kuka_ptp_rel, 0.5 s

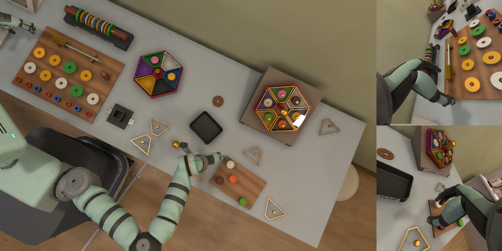R joints 94 127 -99 116 82 -63 92, 403 -582 114, 0 1 -100, 63 -78 0, 41, tips 13 12 104, 20 66 105, 6 66 105. L joints 49 91 -25 104 135 -75 -13, 510 335 148, 0 0 -100, -55 84 0, 68, tips 13 1 104, 20 -79 105, 6 -80 105. Torso joints 151. Base. Camera 304 -505 1279, 15 5 -99, 46 -89 2

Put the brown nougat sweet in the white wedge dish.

R: PTP_REL {A1 -2.37, A2 1.38, A3 -7.88, A4 -8.61, A5 -3.21, A6 3.27, A7 8.64}
R: GRIP(40.9)
L: PTP_REL {A1 0.00, A2 -0.14, A3 -0.08, A4 -0.09, A5 -0.09, A6 -0.01, A7 -0.03}
L: GRIP(67.9)
